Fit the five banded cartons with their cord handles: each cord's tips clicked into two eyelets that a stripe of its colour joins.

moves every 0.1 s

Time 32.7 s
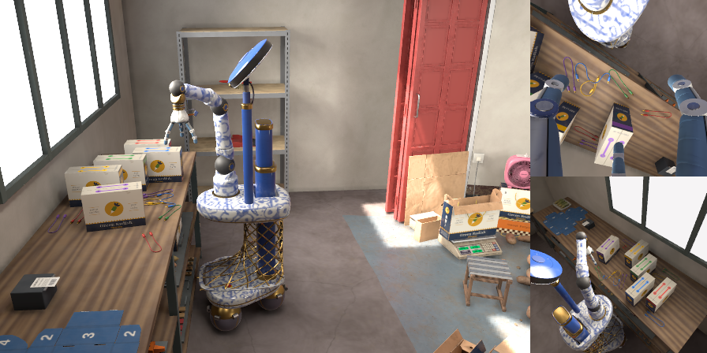C521 R395665810499600500511500401142t500418647i571541647m429541647e439638871

hold
R500498500
R500493500e500493500
R500487500e501486501
R500481500e500481500
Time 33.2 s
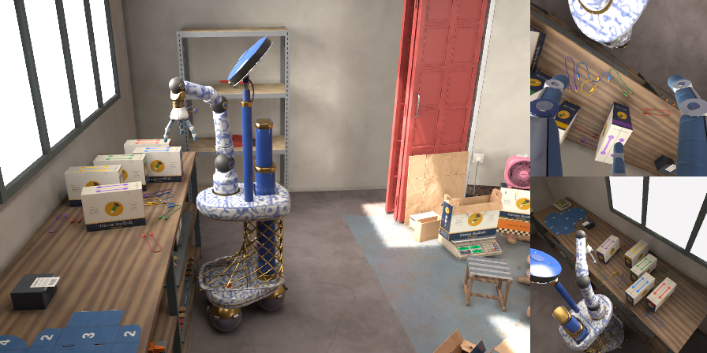C521 R395661810499600500511500401142t500418647i571541647m429541647e439635870

R500476500e499480499
R500475500e499479499
R500476500e499479499
R500479500e500479500
R500480500e500479500
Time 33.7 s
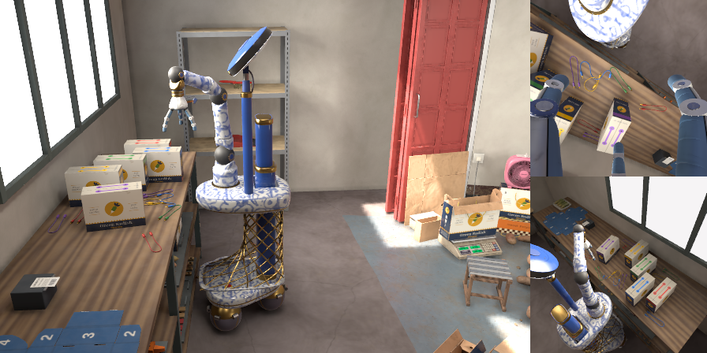C521 R395649810499600500511500401142t500418647i571541647m429541647e438623870

R500480501e500479500
R500480500e500480500
R500480500e500480500
R500479500e500480500
R500479500e500480500
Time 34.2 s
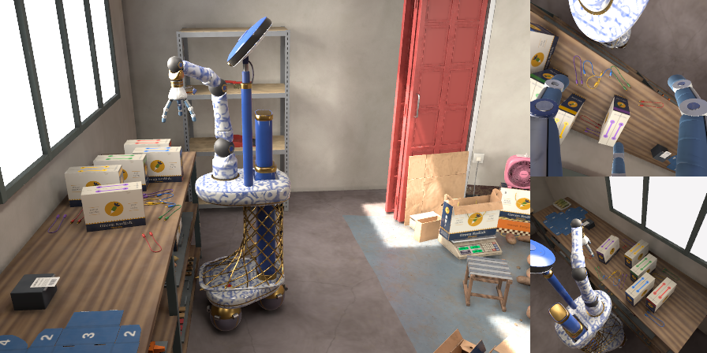C521 R395636810499600500511500401142t500418647i571541647m429541647e438612870

R500480500e500480500
R500481500e500480500
R500482501e501480501
R500486501e502480503
R500493500e502487502
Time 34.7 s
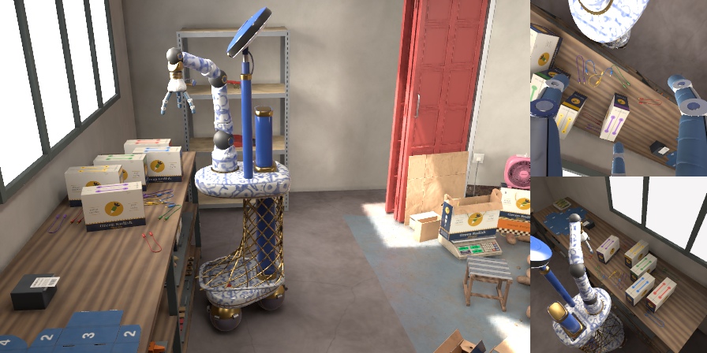C521 R395627810499600500511500401142t500418647i571541647m429541647e438601870

hold
hold
hold
hold
B501501500
B504510497
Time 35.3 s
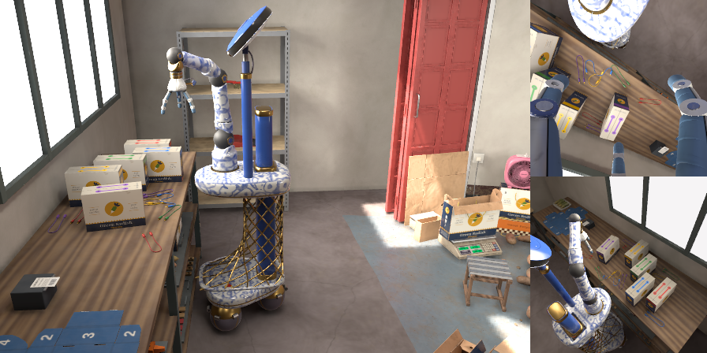C521 R395627810499600500511500401142t500418647i571541647m429541647e439600870

B509523492
B513534488
B514537487
B512532489
B508519493
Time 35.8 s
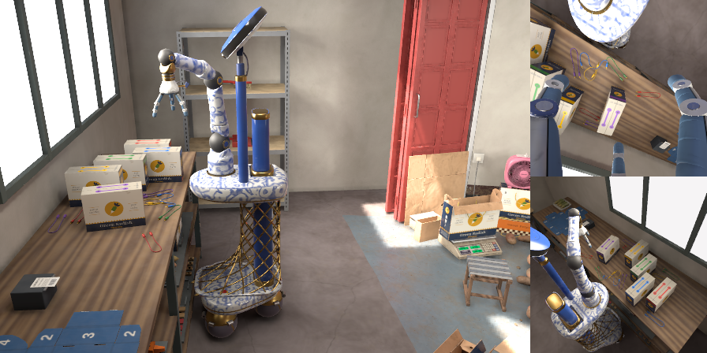C521 R388628795499600500507500400142t500418647i571541647m429541647e434600854

hold
hold
hold
hold
hold
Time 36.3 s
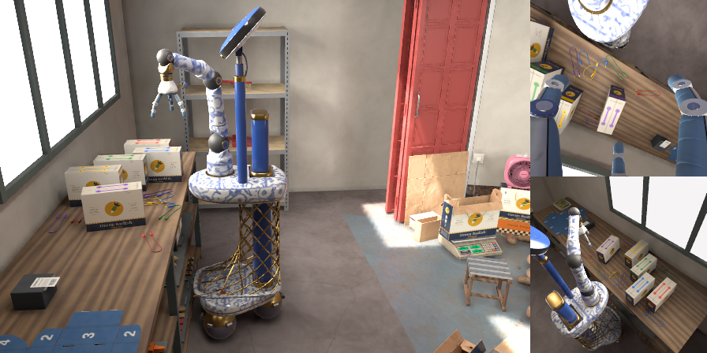C521 R387627795499600500506500400142t500418647i571541647m429541647e433600853

hold
hold
hold
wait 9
R498504502500503500500t500502500i498499500m502499500
R497509504500507500500t500508500i493496500m507496500
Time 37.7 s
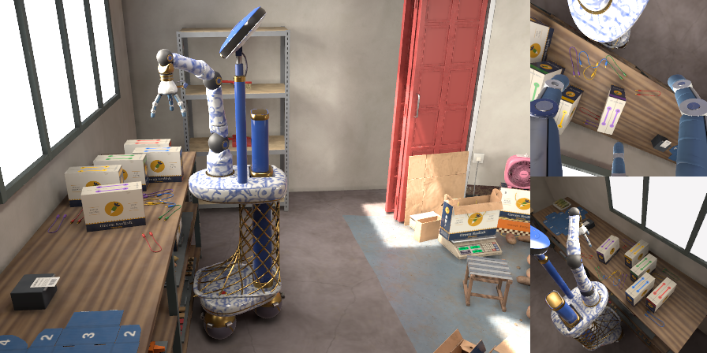C521 R387628795499600500505500400142t500419647i570541647m430541647e433600853

R494516507500512499500t500512500i490494500m510494500
R491523510501518499500t500511500i491495500m509495500
R487531513501525499500t500508500i491495500m509495500
R485537516501529499500t500506500i491495500m509495500
R484540518502531499500t500505500i491495500m509495500
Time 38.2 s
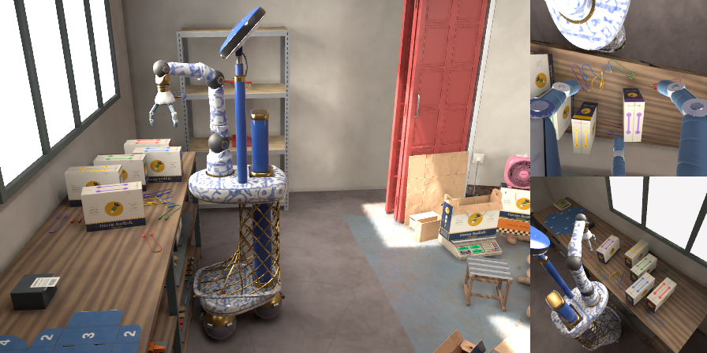C521 R381643801502600501467501406115t500433647i556533647m444533647e436600857

R483541518502532500500t500505500i491495500m509495500
R483541518502533500500t500507500i491495500m509495500
R484541518502533500500t500507500i491494500m509495500
R484542518502532500500t500508500i490494500m510494500
R484542518502532500500t500508500i490494497m510494497
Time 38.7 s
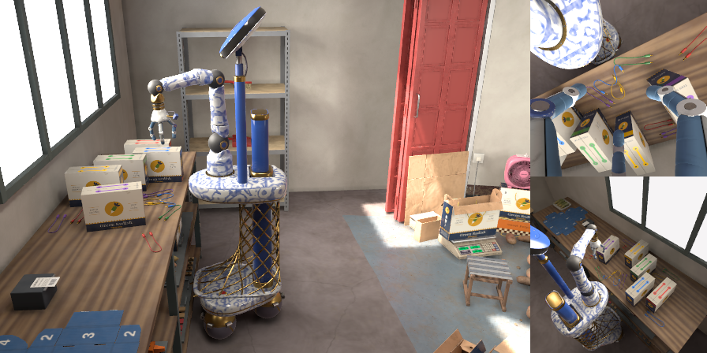C521 R372666812504600503418505443088t500443647i543525647m457525647e436600858

R483541518503533500500t500508500i490494493m510494493
R483541518503533500500t500508500i490494489m510494489
R483541517503532500500t500509498i490494488m510494488
R484541517503532501500t500511493i490495492m510494492
R484541518503532501500t500512489i491495496m509495496
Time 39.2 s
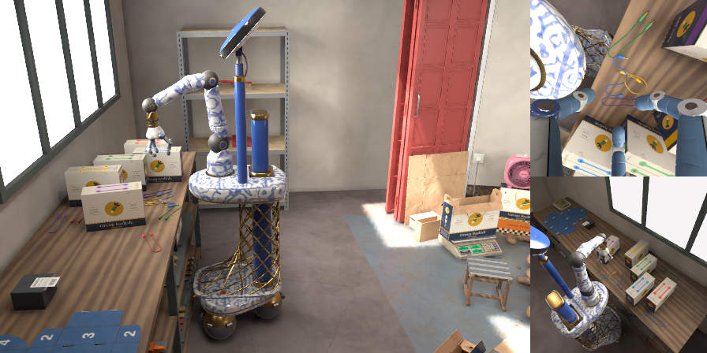C521 R363690822507600504400507503054t500457645i527515634m473515634e428600853

R484541518504532501500t500512488i491495499m509495499
R483542518504532501500t500511492i495497500m505497500
R483542518504532501500t500509496i495497500m505497500
R483541518504533501500t500506499i496497500m504498500
R483541518504533501500t500505500
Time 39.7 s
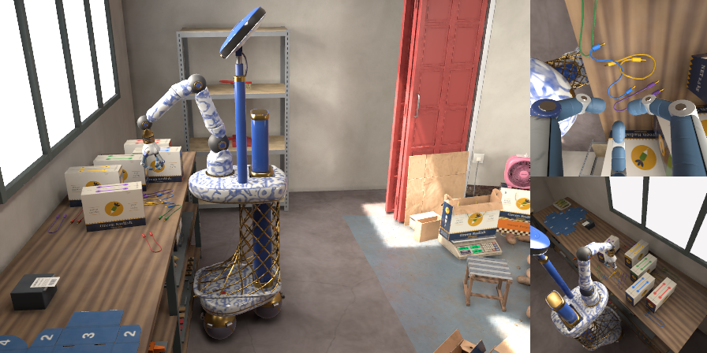C521 R354713832511599506421505561029t500473633i518510633m482510633e412604847

R483542517505532502500t500504500
R484541517505531502500t500507500e468517483
R484540517505531502500
R484539516505530502500t500501499i498499499m502499499
R486533514504526502500t500503497i494497496m506496496
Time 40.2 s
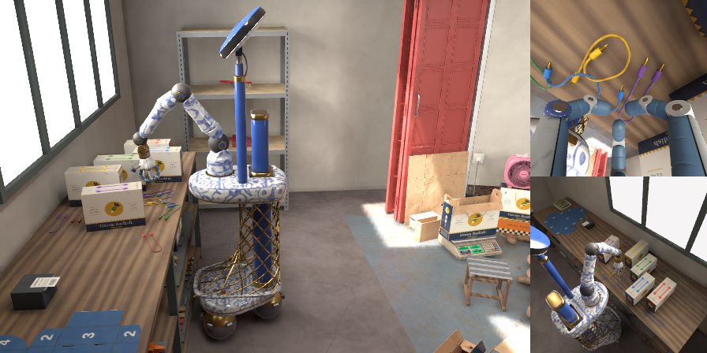C521 R346734841513599508465497594022t500481633i516509633m484509633e393614839

R489526511503520502500t500501500i500501500m500499500
R493518508502514502500i501501501m499501501
R495511505502508501500m497502502
R497504502501504501500
hold
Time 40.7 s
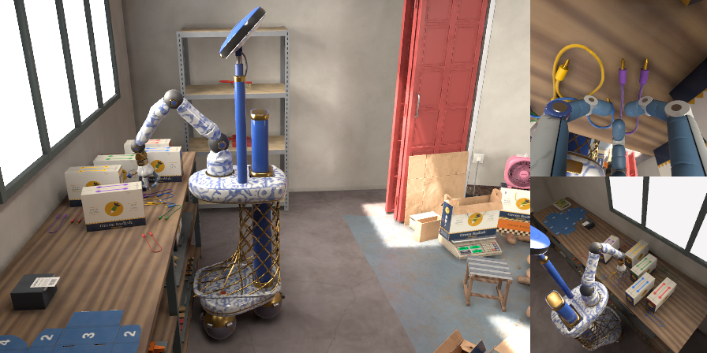C521 R342745846514599509494492600020t500482633i515509633m485509633e386621837

hold
R500505500501502503500
R500511500501506506500
R499517501502509510500
R499521502502511513500
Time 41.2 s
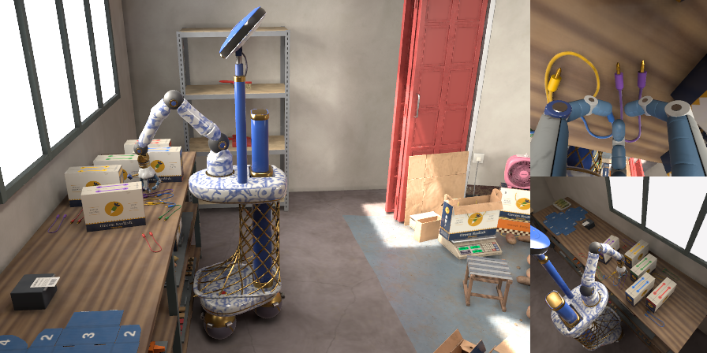C521 R341750846505599510504490599020t500482633i515509633m484509633e386621835

R499520501501509510500
R499516500501505506500
R500510500500502503500
R500505500
hold
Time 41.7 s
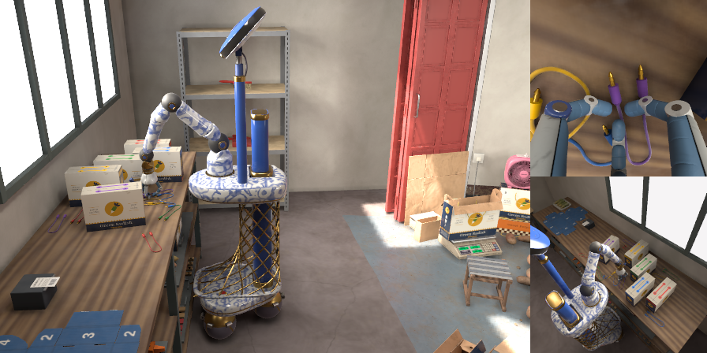C521 R341757846496599511514490598020t500482633i515509633m485509632e383624833

R500501500
Rt500501500
hold
hold
Rt500503500i497498500m502498501
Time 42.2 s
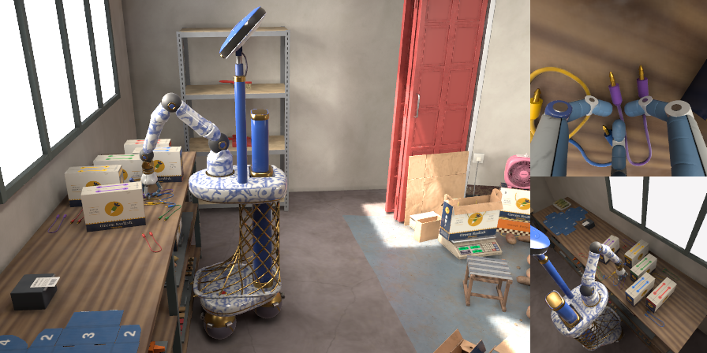C521 R341757846495599511514490599020t500482633i515509633m485509632e383624833

Rt500505500i495497500m504497501
R500501501t500505500
Rt500505500i495497500m504497500
Rt500505500i495497500m504497500
Rt500505500i495497500m504497500
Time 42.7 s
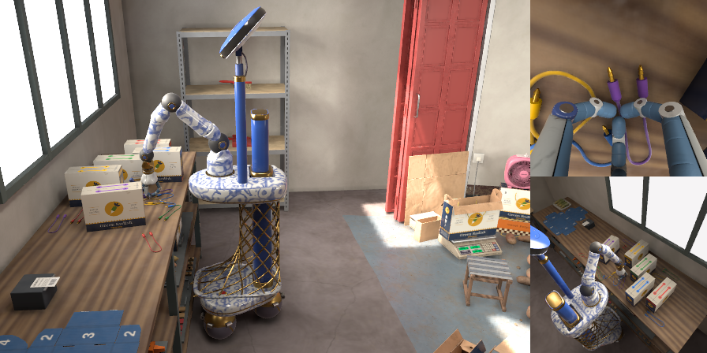C521 R341757846495599511514490599006t500489633i509505633m490506632e383624833

Rt500505500i495497500m504498501
Rt500505500i495497500m504498501
Rt500506499i494497499m504497500
Rt500502499i498498498m500499500
Rt500505496i494496495m504497497
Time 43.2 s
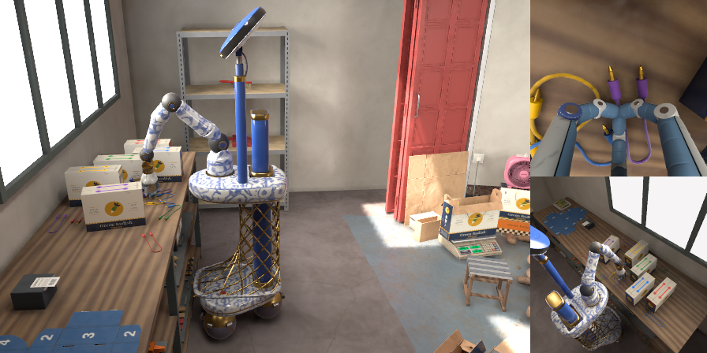C521 R341757846495599511514490599000t500492635i507504635m493505634e384624833

Rt500507495i491494493m507495495
Rt500509494i489493491m509494493
hold
Rm507495494
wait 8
R500498501
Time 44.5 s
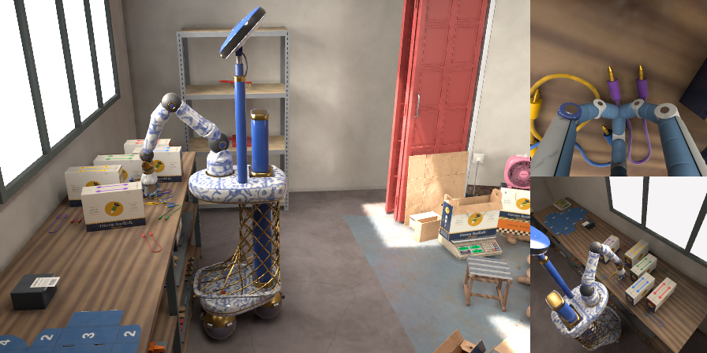C521 R341757846495599511514490599000t500492634i507504635m494504632e383624833

R500494501
R500492500
R501491500
R500486500
R500481500
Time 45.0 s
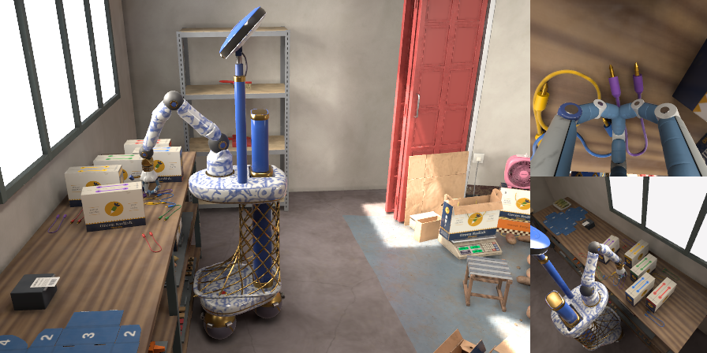C521 R341752847496599511514490599000t500492634i507504635m494503633e387621833

R500479500
R501481500
R500486501
R500490500
hold
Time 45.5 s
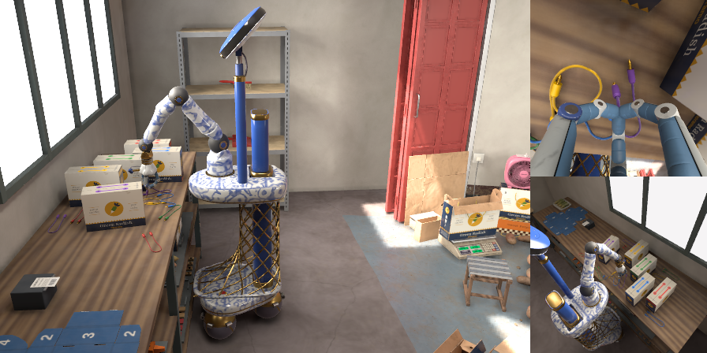C521 R341743847495599511514490599000t500492634i507504635m494503633e393616834

hold
hold
hold
hold
R495499498
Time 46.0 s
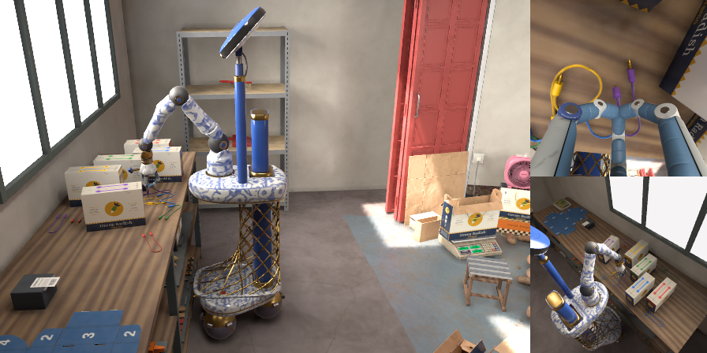C521 R341743847496599511514490599000t500492634i507504635m494503633e393616834

R489498496
R483498494
R481499493
R490503496
R502508501
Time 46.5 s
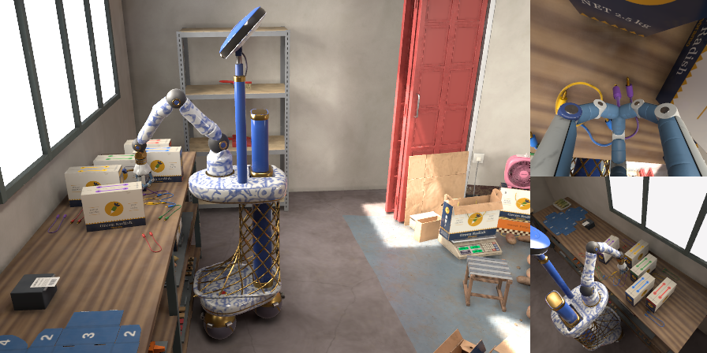C521 R334743844496599511514490598000t500492634i507504635m494503633e390619832

R510510504
R513511505
R512513505
R509516504
R506517502
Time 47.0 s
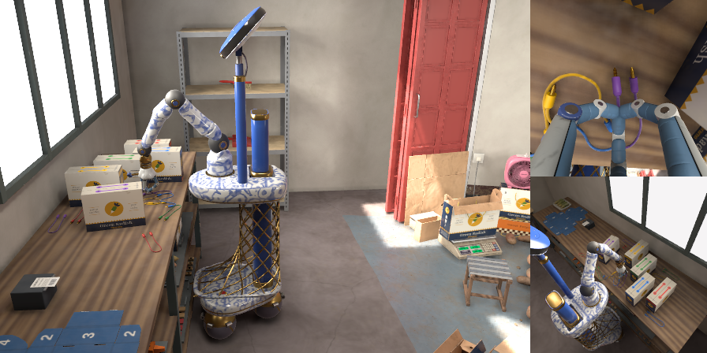C521 R339750846496599511514490599000t500492634i507504635m494503633e388621833

R505517502
R503513501
R502509501
R501504500
hold
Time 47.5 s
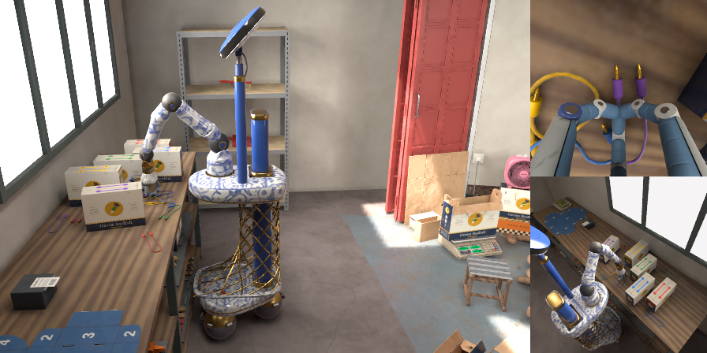C521 R341757847496599511514490599000t500492634i507504635m494503633e384624833

R500500500
hold
hold
hold
Rt500504496i493495494m504498496
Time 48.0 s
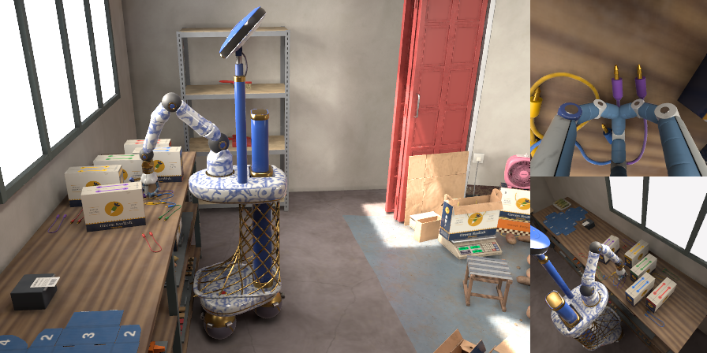C521 R341757847496599511514490599000t500492634i507504635m494503633e384624833

Rt500497497i502500496m497502498
Rt500491498i508504498m491505500
R500498499t500490499i509505499m490506501
R500496499
R500493500m496502501
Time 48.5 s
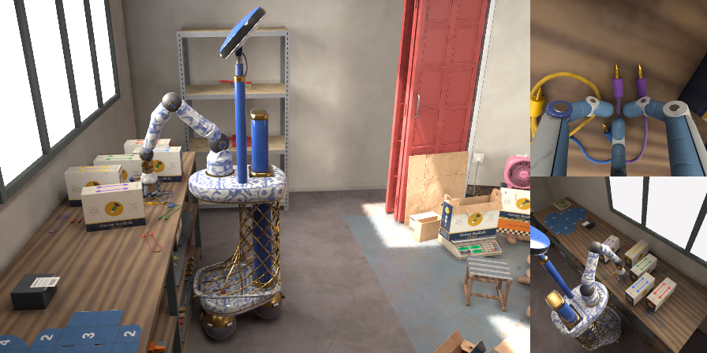C521 R341756846496599511514490599018t500483632i514508633m485508632e384623832

R500488501m499501500
R500481501
R501478500
R501481500t500501500
R500486500
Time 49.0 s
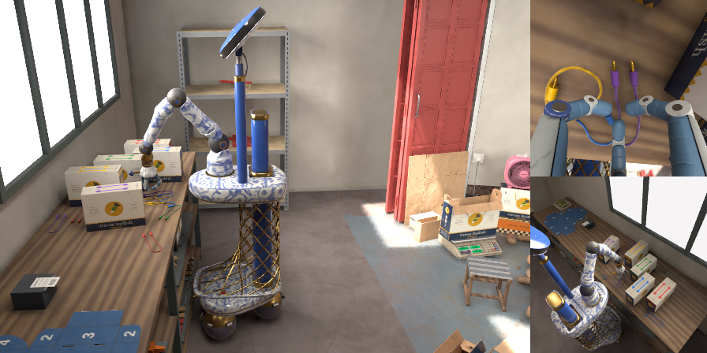C521 R341747847495599511514490599021t500482632i516509633m484509633e391618834

R500492500
hold
hold
hold
hold
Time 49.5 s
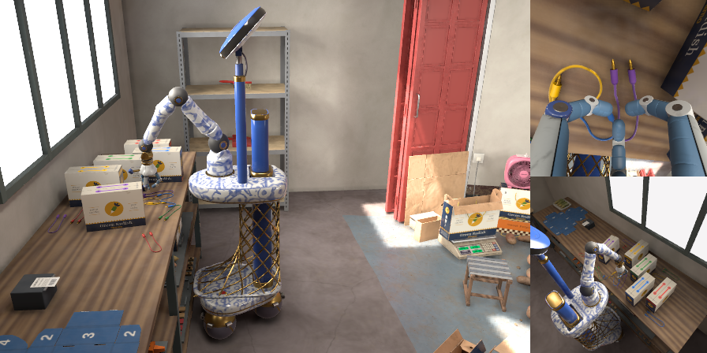C521 R341745847496599511514490599020t500482632i516509633m484509633e392617834

hold
R499503499499505500500
R498506499498510499500
R497511498496518497500
R497515497494524496500
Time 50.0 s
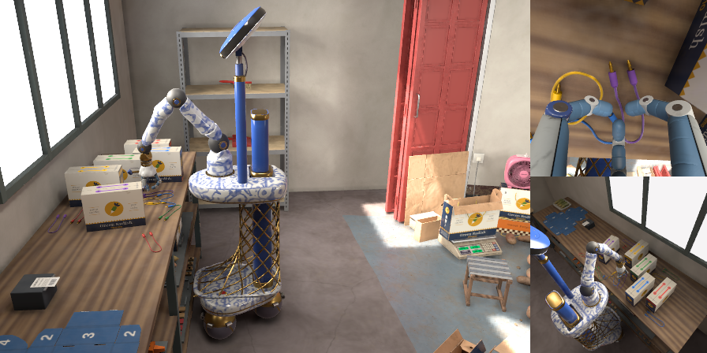C521 R340747846499600508529493595020t500482632i516509633m484509633e389619833

R497517496494526495500
R496517496495525495500
R497516497497518497500
R499513499499510498500
R500509500499504499500
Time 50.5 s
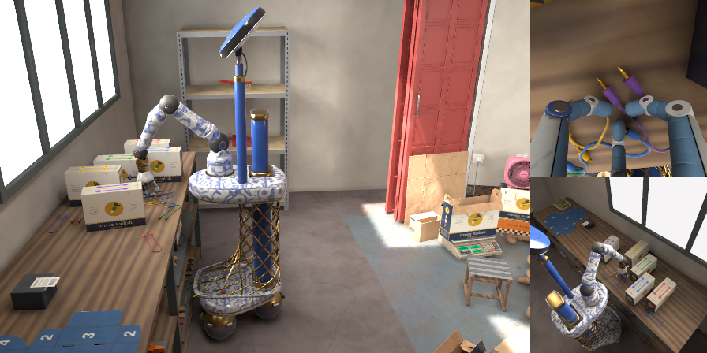C521 R339756844508600500562495578020t500482632i516509633m484509632e380627833

R500505500
R500502501
hold
hold
Rt500503500i498499500m502499500
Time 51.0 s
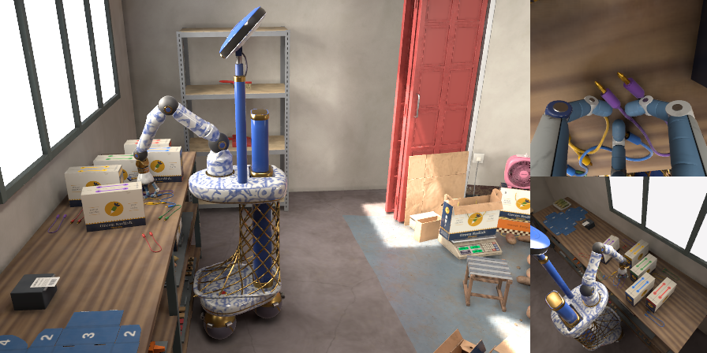C521 R339758844508600499563496578020t500482632i516509633m484509632e379628834

R501501501t500505500i496497500m504497500
hold
Rt500504500i496498500m504498500
R500501500t500504500i496498500m504498500
Rt500504500i496498500m504498500
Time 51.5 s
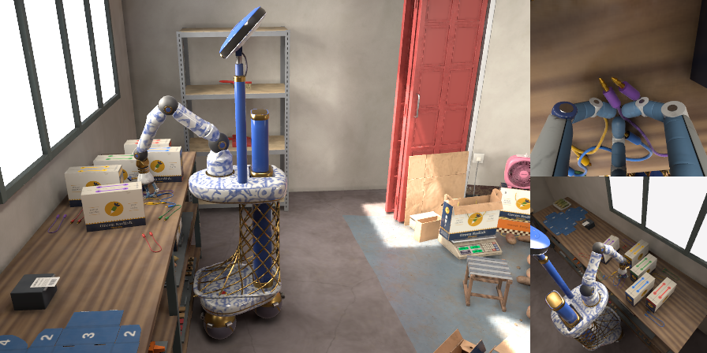C521 R339758845508600499563496578009t500488632i511506632m489506633e379628834

Rt500504500i496498500m504498500
Rt500505500i496498500m505497500
Rt500505500i496497500
Rt500505500i499499500m505497500
R501502500t500500499i500499499m506497499
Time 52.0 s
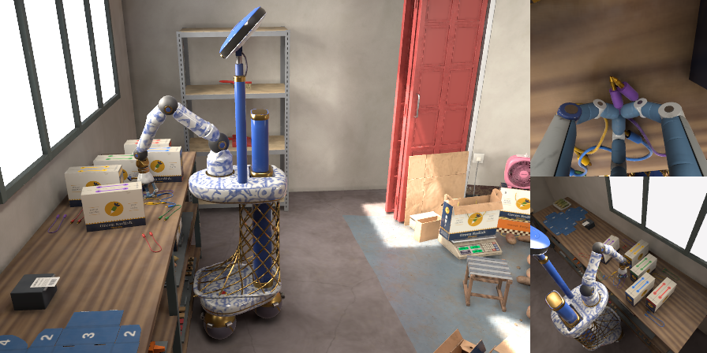C521 R339758845508600499563496578002t500492634i509506634m493504634e379628834

R501502500
R501498500t500503498i496497498m503498497
R500494500t500506497i493496496m505497495
R500492500t500508495i490495493m508495492
R500491501
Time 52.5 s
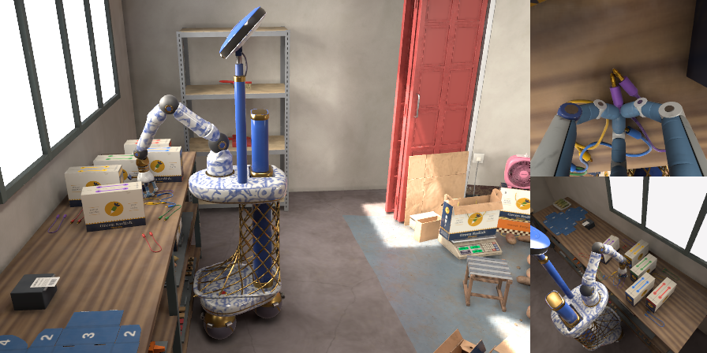C521 R339756845508600499563496578000t500493633i510506634m495503634e380626834

R500487500
R500482500
R500479500t500507496
R500480500
R500485500
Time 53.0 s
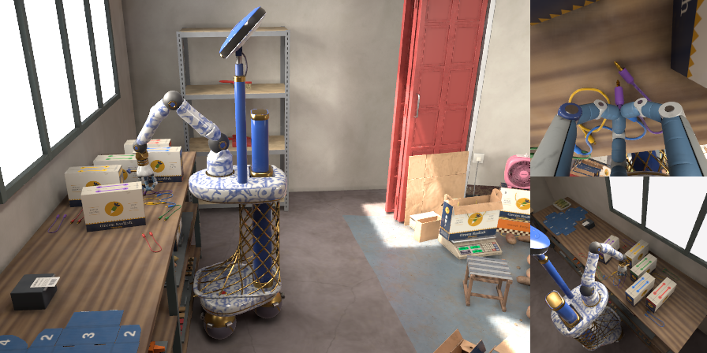C521 R339746845508600499563496578000t500493633i510506633m495503634e386621834

R500490500
hold
R500499500
hold
hold
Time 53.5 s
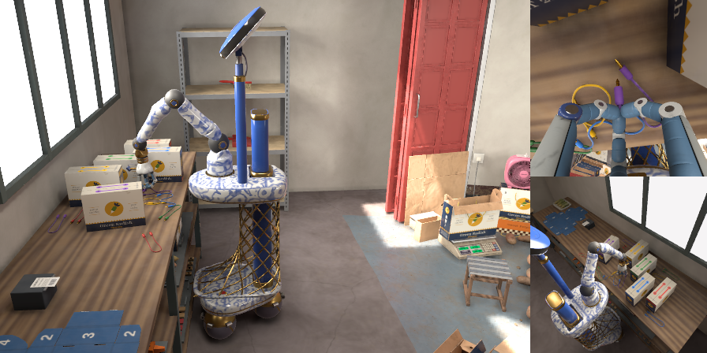C521 R339744845508600499563496578000t500493633i510506633m495503634e387620835

hold
R500496500
R500492500
R500486500
R500479500500500501500
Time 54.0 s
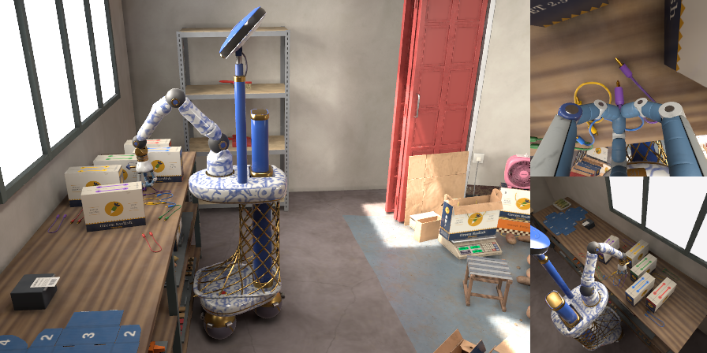C521 R339740845508600499563496578000t500493633i510506633m495503634e389618835

R500471500
R499465500500500501500
R499459500
R499455500500500501500
R499454499
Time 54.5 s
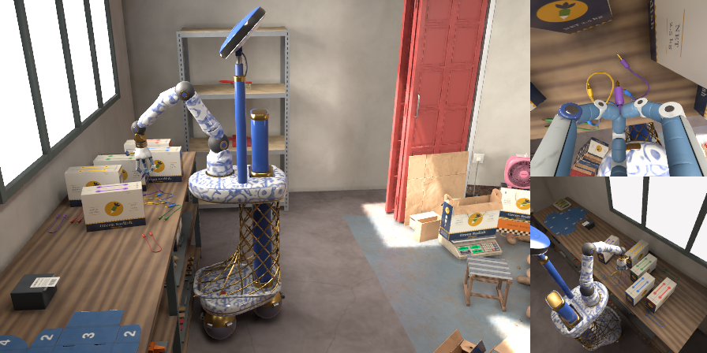C521 R339720844505600498563498578000t500493633i510506633m495503634e402610839

R499453500500500501500
R498453500500500502500
R498453500500500502500
R497453499500499503500
R496453499500499504500
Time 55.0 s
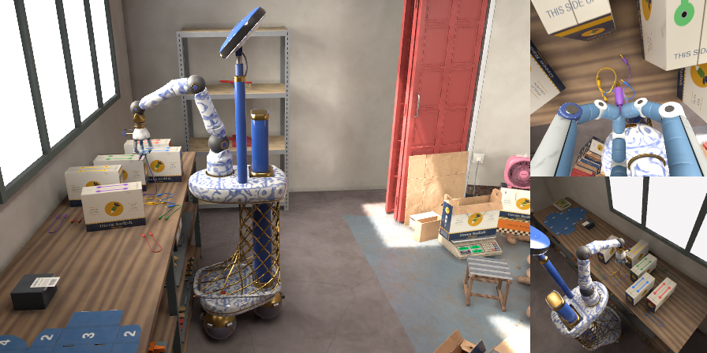C521 R337694844500600498562501578000t500493633i510506633m495503634e414604846

R497454500500500504500
R496454500500500504500
R495454499500500505500
R495455499500500505500
R496458499500499504500
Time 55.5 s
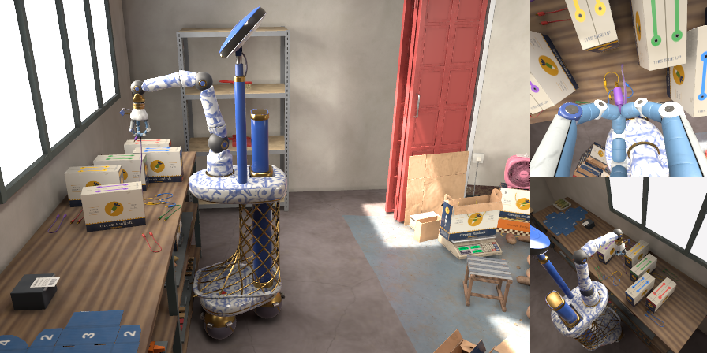C521 R335668844491600498562507578000t500493633i510506633m495503634e422601852

R496463499500499504500
R496470499500500504500
R498476499500500503500
R499484500
R499490500500500501500
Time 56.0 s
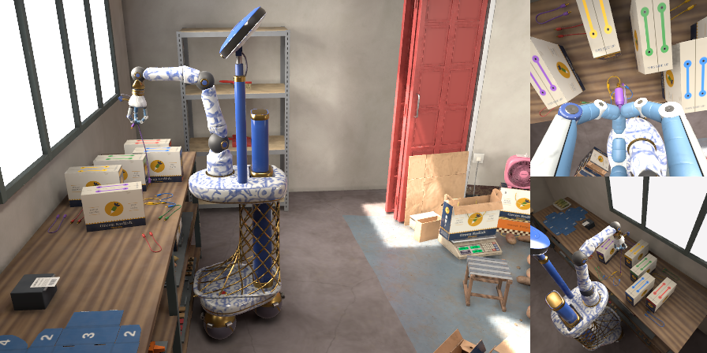C521 R333653843485599498561511578000t500493633i510506633m495503634e423601853

hold
hold
hold
R499500500
hold
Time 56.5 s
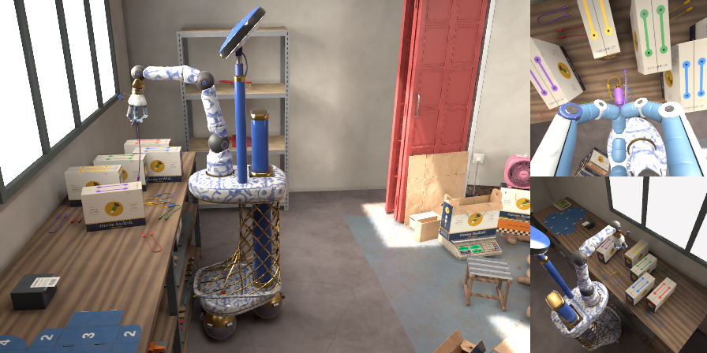C521 R333651843484599498561511578000t500493633i510506633m495503634e423601853

hold
hold
R500499500500498500500
R499497500501495500500
R499495500501492500500
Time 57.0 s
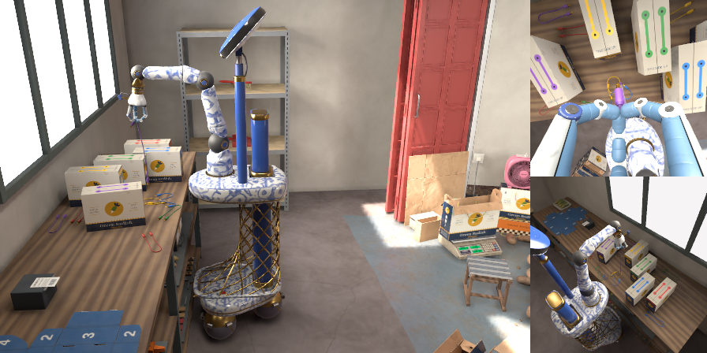C521 R333651843484599498558511581000t500493633i510506633m495503634e423601853

R498493500502489501500
R497491500502485501500
R496489499503481501500
R495487499504477501500
R495485499504473501500
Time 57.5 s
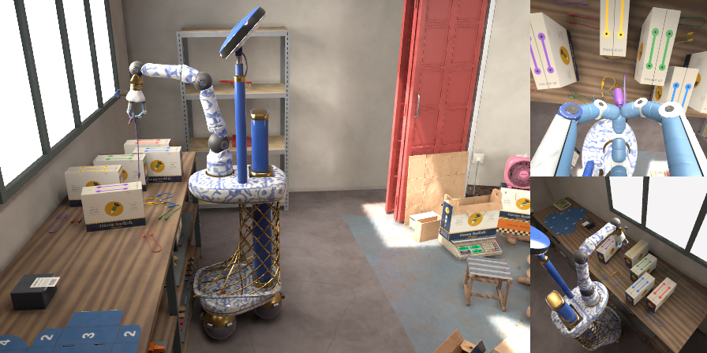C521 R331646843483599498530507595000t500493633i510506633m495503634e421602852

R494484499504470501500
R494483499505469502500
R494483499505469503500
R493482499505468504500
R492483499506468505500
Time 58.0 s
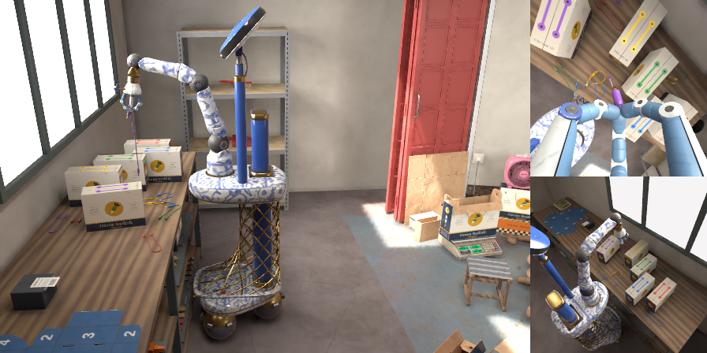C521 R327636842480598497471497596000t500493633i510506633m495503634e416603850

R492484499506469506500
R492484499506469507500
R492484499507469508500
R492484499508470508500
R491484499508470509500
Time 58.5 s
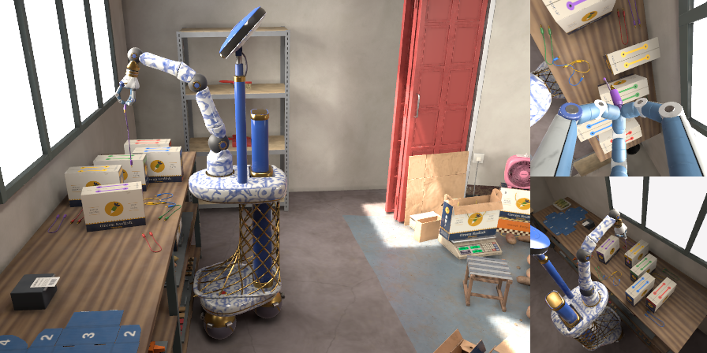C521 R323627842470595496425478562000t500493633i510506633m495503634e415603850

R490485499509470509500
R491485499510470510500
R491485498511471510500
R491484499512471510500
R491485499513471510500
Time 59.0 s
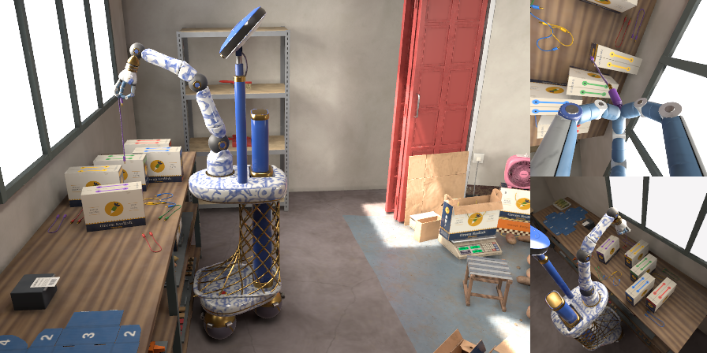C521 R317618841456590494410456507000t500493633i510506633m495503634e415603851

R492485498513472510500
R494486494513473509500
R496488489513473508500
R499491482513473508500
R503493476512474507500
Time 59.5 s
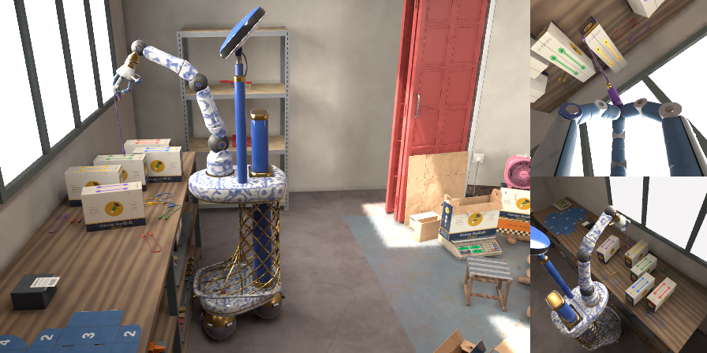C521 R314612836446584491430449451000t500493633i510506633m495503634e416603852

R508494468510474506500
R511497461510474506500
R515500454509475505500
R519501448507475504500
R521503443506475504500
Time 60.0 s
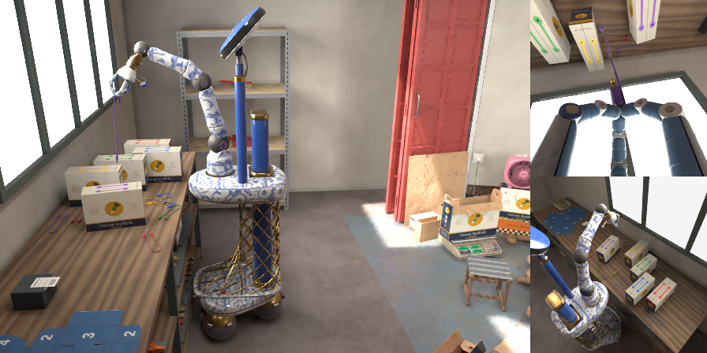C521 R321610813445581479468456416000t500494633i510506633m495503634e421602850

R522504441506475504500
R522505444505476504500
R520504448504478504500
R517503455504481504500
R514503461503484505500
